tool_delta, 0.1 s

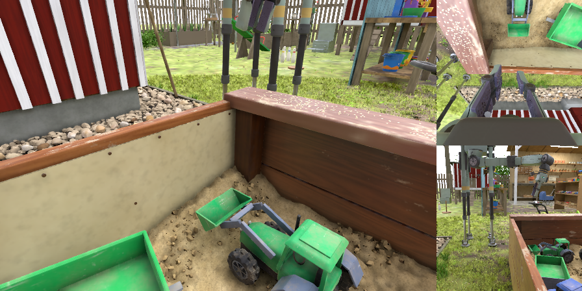R 58 -4 475, -21 95 21, -71 0 -71, 30. Camera 602, 0 46 89, 100 0 0

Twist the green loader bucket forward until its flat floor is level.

R506498534500499501500
